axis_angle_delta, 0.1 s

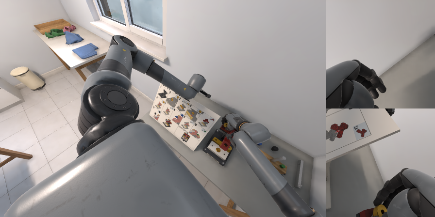R 580 41 934, 19 1 -98, 59 80 12, 18, tips 17 28 123, 25 61 124, 6 64 125, -14 43 56. L 576 321 976, -7 18 -98, -94 -34 1, 35, tips 16 -21 124, 26 -72 125, 6 -73 125, -13 -40 67. Base. Head 50 55. Camera 96 55 1535, 37 44 -82, 77 -64 0

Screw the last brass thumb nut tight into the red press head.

right position: 0.0 -0.2 -0.1; rotation: 0.29 -0.81 0.51 0.1; gripper: 0.3; thumb: 0.1 1.8 -0.5; index: 0.0 -0.5 -0.1; middle: 0.0 -1.2 -0.5; ring: 0.0 0.0 0.0
left position: 0.0 0.0 0.0; gripper: 3.4; thumb: 0.0 0.0 0.0; index: 0.0 0.0 0.0; middle: 0.0 0.0 0.0; ring: 0.0 0.0 0.0
base: 0.0 0.0 0.0
